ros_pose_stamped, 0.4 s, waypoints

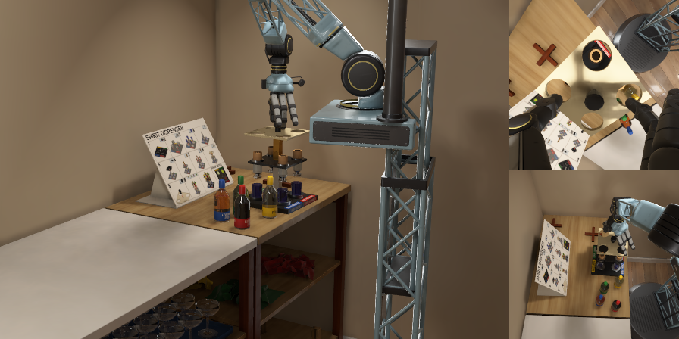R 422 -333 320, 0 0 -100, -51 86 0, 114, tips 0 -69 176, 30 123 159, 0 68 178, -30 122 159. Base. Camera -310 2367 827, 28 -93 -24, -96 -29 1
pose: {position: {x: 0.4222, y: -0.3334, z: 0.3197}, orientation: {x: -0.265, y: 0.964, z: 0.000, w: 0.002}}
gripper: {position: 0.1137}
thumb: {thumb_x: 0.0000, thumb_y: -0.0691, thumb_z: 0.1763}
index: {index_x: 0.0303, index_y: 0.1230, index_z: 0.1586}
middle: {middle_x: 0.0000, middle_y: 0.0680, middle_z: 0.1785}
ring: {ring_x: -0.0303, ring_y: 0.1221, ring_z: 0.1594}
base: {forward: 0.0000, left: 0.0000, turn_left: 0.000}

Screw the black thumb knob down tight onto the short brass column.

pose: {position: {x: 0.4228, y: -0.3338, z: 0.3143}, orientation: {x: -0.265, y: 0.964, z: 0.000, w: 0.002}}
gripper: {position: 0.0870}
thumb: {thumb_x: 0.0000, thumb_y: -0.0581, thumb_z: 0.1763}
index: {index_x: 0.0303, index_y: 0.1249, index_z: 0.1573}
middle: {middle_x: 0.0000, middle_y: 0.0510, middle_z: 0.1784}
ring: {ring_x: -0.0303, ring_y: 0.1247, ring_z: 0.1569}
